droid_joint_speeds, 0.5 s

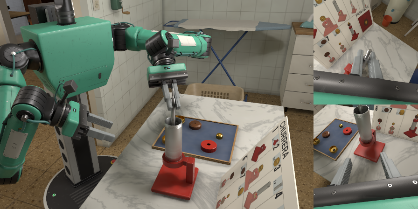R joints 38 25 -6 112 73 -91 159, 612 -177 233, 41 75 -53, 88 -48 0, 59. L joints 88 25 -74 99 -126 66 46, 708 -19 288, 69 -41 -60, -51 -86 0, 11. Torso joints 568. Base. Camera 1165 -476 633, -67 58 -47, 67 74 -3

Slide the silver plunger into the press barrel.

[0.00, 0.00, 0.00, 0.00, 0.00, 0.00, 0.00, 0.46, -0.11, 0.02, -0.04, 0.03, -0.13, -0.07, 0.04, 1.00, 0.000, 0.000, 0.000, 0.000]
